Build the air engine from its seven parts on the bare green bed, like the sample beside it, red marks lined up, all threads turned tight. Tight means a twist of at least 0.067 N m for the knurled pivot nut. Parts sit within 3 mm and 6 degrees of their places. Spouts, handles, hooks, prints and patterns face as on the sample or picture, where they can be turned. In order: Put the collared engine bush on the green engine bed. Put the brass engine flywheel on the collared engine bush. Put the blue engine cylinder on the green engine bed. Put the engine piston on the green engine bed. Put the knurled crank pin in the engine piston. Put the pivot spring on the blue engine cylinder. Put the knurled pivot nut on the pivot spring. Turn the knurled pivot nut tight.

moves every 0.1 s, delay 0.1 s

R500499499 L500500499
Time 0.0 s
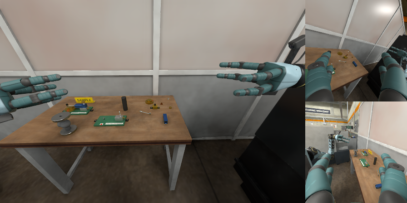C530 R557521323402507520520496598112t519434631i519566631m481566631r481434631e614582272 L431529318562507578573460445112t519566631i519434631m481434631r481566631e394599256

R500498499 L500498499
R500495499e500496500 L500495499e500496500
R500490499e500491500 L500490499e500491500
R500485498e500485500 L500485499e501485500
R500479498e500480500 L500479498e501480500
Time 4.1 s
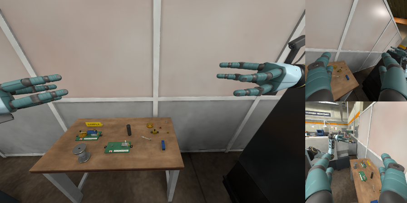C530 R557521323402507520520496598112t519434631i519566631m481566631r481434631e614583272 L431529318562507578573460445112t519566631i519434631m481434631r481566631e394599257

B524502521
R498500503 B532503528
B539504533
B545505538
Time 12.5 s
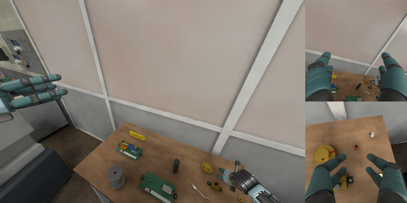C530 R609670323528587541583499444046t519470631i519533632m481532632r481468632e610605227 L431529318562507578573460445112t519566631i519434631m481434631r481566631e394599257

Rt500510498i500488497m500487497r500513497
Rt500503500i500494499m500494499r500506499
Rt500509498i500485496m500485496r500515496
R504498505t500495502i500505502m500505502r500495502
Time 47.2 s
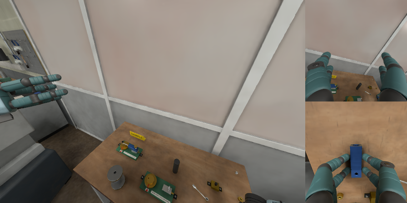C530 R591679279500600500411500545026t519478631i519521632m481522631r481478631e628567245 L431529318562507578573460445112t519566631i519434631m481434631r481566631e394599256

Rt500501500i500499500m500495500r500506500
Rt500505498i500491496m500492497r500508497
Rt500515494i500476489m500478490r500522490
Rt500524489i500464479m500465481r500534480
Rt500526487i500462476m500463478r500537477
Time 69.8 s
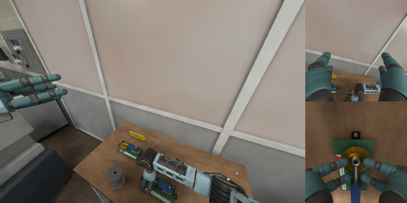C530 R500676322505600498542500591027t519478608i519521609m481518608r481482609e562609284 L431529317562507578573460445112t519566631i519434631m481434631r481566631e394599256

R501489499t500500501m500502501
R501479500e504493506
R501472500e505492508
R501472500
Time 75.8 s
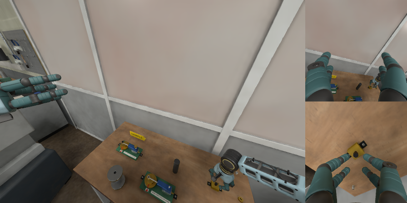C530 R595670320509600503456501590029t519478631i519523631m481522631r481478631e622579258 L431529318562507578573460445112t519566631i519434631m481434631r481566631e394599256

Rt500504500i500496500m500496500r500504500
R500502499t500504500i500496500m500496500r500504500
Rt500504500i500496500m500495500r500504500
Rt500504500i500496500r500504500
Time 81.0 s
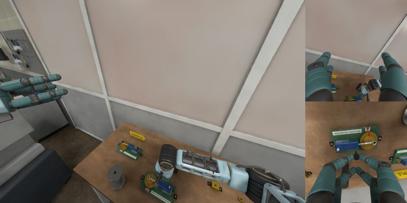C530 R515651319497599517414489550009t519489630i519513631m481505631r481494631e588598286 L431529318562507578574460446112t519566631i519434631m481434631r481566631e394599256

R456519520495494494500
R471520514
R486515507
R495509503
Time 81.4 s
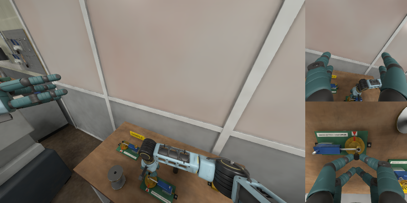C530 R498658326506600508410502543009t519489630i519513631m481505631r481494631e567598292 L431529317562507578573460446112t519566631i519434631m481434631r481566631e395599256

hold
R501501500
hold
hold
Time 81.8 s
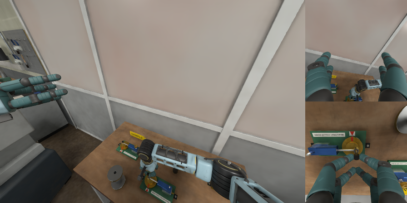C530 R497659327505599509410501543009t519489630i519513631m481505631r481494631e564599292 L431529317562507578573460445112t519566631i519434631m481434631r481566631e394599256

hold
hold
R502500499
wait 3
R502501500501500501500
R503502500
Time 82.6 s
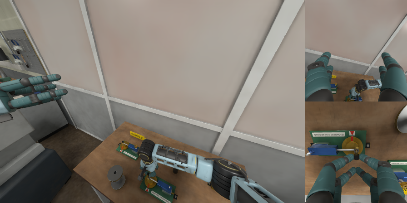C530 R497659327505599509410501543009t519489630i519513631m481505631r481494631e565599292 L431529317562507578573460445112t519566631i519434631m481434631r481566631e394599256

R503504500
R502504500
R501505499500500501500
R501506499
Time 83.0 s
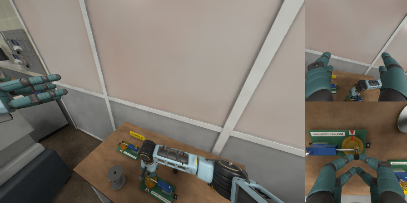C530 R498660327504599510410500543009t519489630i519513631m481505631r481494631e565599292 L431529317562507578573460445112t519566631i519434631m481434631r481566631e394599256

R501507499
R500508499
R500507499
R500506499
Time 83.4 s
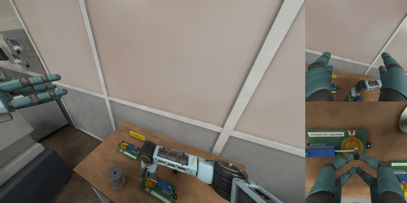C530 R498662328504599509410499543009t519489630i519513631m481505631r481494631e565600291 L431529317562507578573460445112t519566631i519434631m481434631r481566631e394599256

R501505499
R501505499
hold
hold
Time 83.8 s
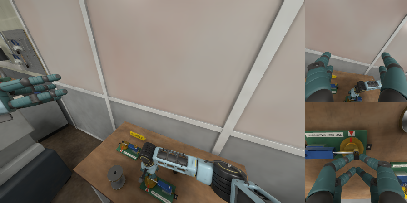C530 R498665328504599509410499543009t519489630i519513631m481505631r481494631e565601291 L431529317562507578573460445112t519566631i519434631m481434631r481566631e394599256

hold
R501500499
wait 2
R501499499t500504499i500493498m500492497r500508497
R501498499t500499500i500500501m500501500r500501500
Rt500498500i500502500m500502500r500498500
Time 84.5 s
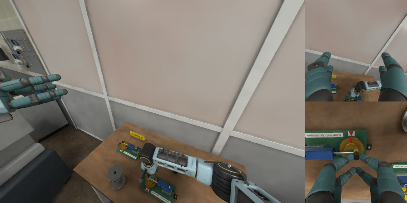C530 R497665328503599509410499543009t519488631i519514631m481505632r481493631e565601291 L431529317562507578573460445112t519566631i519434631m481434631r481566631e394599256

Rt500496500i500504500m500504500r500496500
Rt500492500i500508499m500512499r500489499
Rt500494500
Rt500497500i500501500r500492500
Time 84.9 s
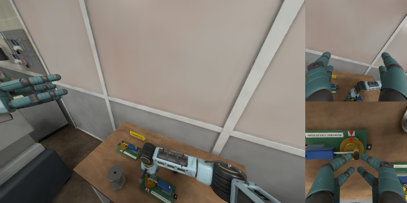C530 R498665327504599509410499543022t519482631i519520631m481513631r481486631e565601291 L431529317562507578573460445112t519566631i519434631m481434631r481566631e394599256

hold
R501496500t500504500i500496500m500495500r500504500
R501489500i500496500m500495500
R501486500t500504500i500496500r500505500
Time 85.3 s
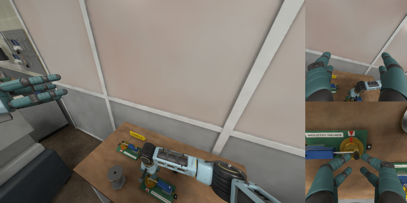C530 R498664328504599509410499543020t519482631i519519631m481516631r481483631e565601291 L431529317562507578573460445112t519566631i519434631m481434631r481566631e394599256

R501489499t500504500i500496500m500495500r500505500
R501494499t500504500i500496500m500495500r500505500
Rt500504500i500496500m500495500r500505500
Rt500504500i500496500m500495500r500505500
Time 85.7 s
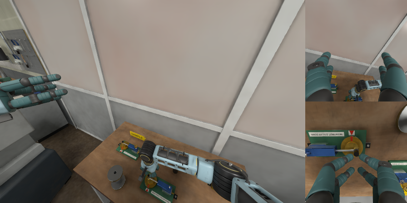C530 R497661328503599509410499543012t519487631i519515631m481511631r481489631e565600291 L431529317562507578573460445112t519566631i519434631m481434631r481566631e394599256

Rt500504500i500496500m500495500r500505500
Rt500504500i500496500m500496500r500504500
R501500499t500504500i500496500
Rt500504500i500496500
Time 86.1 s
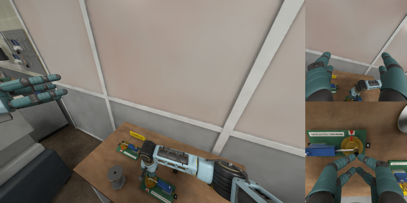C530 R498661328504599509410499543002t519492631i519510631m481507631r481493632e565600291 L431529317562507578573460445112t519566631i519434631m481434631r481566631e394599256

Ri500496500r500503499
R501502499t500502499i500496499m500494498r500506498
R501504499t500504498i500493497m500491496r500509496
R501507499i500495498m500492497r500508497
R501508499t500503499
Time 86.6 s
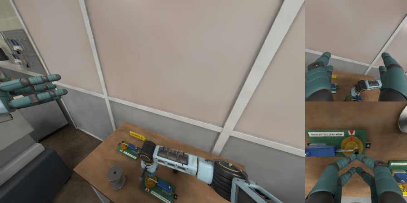C530 R498662328504599509410499543000t519494631i519507631m481506632r481494632e565600291 L431529317562507578573460445112t519566631i519434631m481434631r481566631e394599256

R501510499t500506498i500491496m500488495r500512495
R501512499t500507497i500489495m500487494r500513494
R501513500i500488494m500486493r500514493
R501514500t500508496i500487493m500485492r500515492
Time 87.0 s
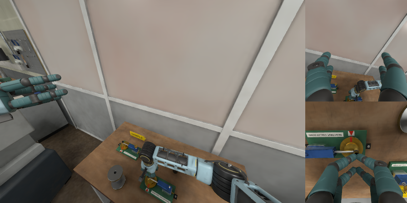C530 R497664328503600509410499543000t518495631i519507631m481506632r481494632e565601291 L431529318562507578573460445112t519566631i519434631m481434631r481566631e394599257

R502514500t500509496i500485493m500484492r500516492
Rt500510496i500484493m500483491r500518491
R502510499501500499500t500510496i500483492m500481490r500519490
R502507499t500511495i500482491m500480489r500520489
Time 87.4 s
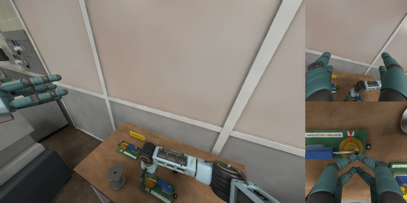C530 R497665329503600509410498543000t518495630i519508631m481505632r481495632e564601292 L431529318562507578573460445112t519566631i519434631m481434631r481566631e394599257

R502504499t500512494i500480490m500479488r500521488
R502501499t500513494i500479489m500478487r500522487
R502500499t500514493i500478488m500477486r500523486
Ri500477488m500476486r500524486
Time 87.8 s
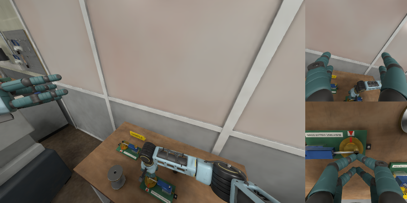C530 R497665328503600509410499543000t518495630i519508631m481505631r481495631e565601291 L431529318562507578573460445112t519566631i519434631m481434631r481566631e394599257

R501500499t500515492i500476487m500475485r500525485
Rt500516492i500475486m500474484r500526484
Rt500517491i500474485m500473483r500527483
Rt500518490i500473483m500472481r500528481
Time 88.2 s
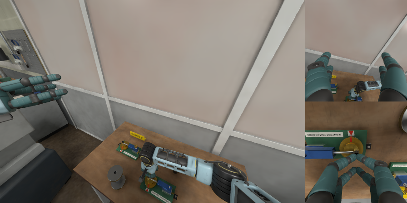C530 R497665328504599510410499543000t518495630i519507631m481505631r481495631e565601291 L431529317562507578573460445112t519566631i519434631m481434631r481566631e394599256

R501498499
R502486499501502500500t500509495i500483490m500482489r500518489e504494504
R506471499502506501500t500492499i500503498m500504497r500496497e510491506
R517456500505514504500t500480501i500518501m500519500r500481500
R532450500507521507500t500480502i500520502m500520501r500480501
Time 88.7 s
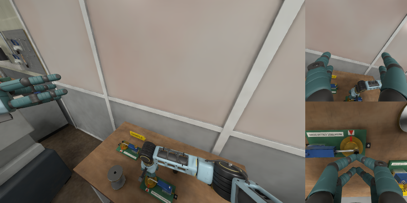C530 R498661328504599511411498545000t518494630i519506629m481506631r481494631e566600291 L431529317562507578573460445112t519566631i519434631m481434631r481566631e394599256

R548452500511528510500t500487501m500516501r500484501
R559458500513532513500
R566467501514536516500
R570474501514538517500
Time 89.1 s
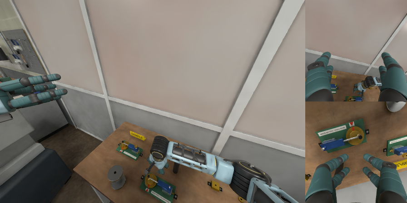C530 R510646328498598521427484566034t518474631i519525631m481525631r481475631e583598289 L431529317562507578573460445112t519566631i519434631m481434631r481566631e394599256

R570481501513540517500
R570486501512541517500e561482452
R569489502510542516500
R568491502507542516500
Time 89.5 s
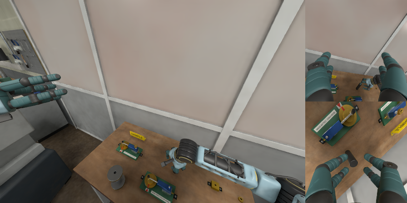C530 R532639330491592537466462586036t518474631i519526631m481526631r481474631e604595275 L431529317562507578573460445112t519566631i519434631m481434631r481566631e394599256

R567494502505543515500
R566496502502543514500
R565498502501544513500
R565499502501544512500
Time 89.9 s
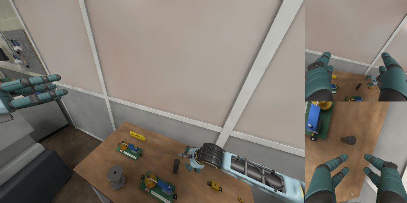C530 R553637331496589546517455588036t518474631i519526631m481526631r481474631e618586262 L431529318562507578573460445112t519566631i519434631m481434631r481566631e394599256

R565501502502544512500
R565502502502544512500
R565504503503544512500
R565506503503544512500
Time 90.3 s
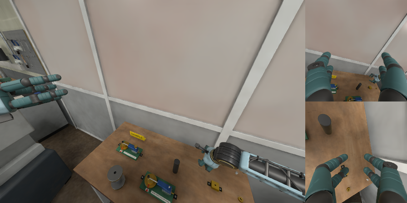C530 R575637332506588547562460567036t518474631i519526631m481526631r481474631e625576253 L431529318562507578573460445112t519566631i519434631m481434631r481566631e394599256

R566509503503544512500
R567511503504544512500
R569515503504544512500
R570518502505543512500
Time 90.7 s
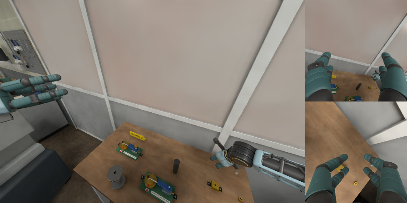C530 R596640334516589544591470528036t518474631i519526631m481526631r481474631e627567249 L431529318562507578573460445112t519566631i519434631m481434631r481566631e394599256

R569524502506541512500
R567530502508539511500
R561539502509535511500
R554546502509532511500
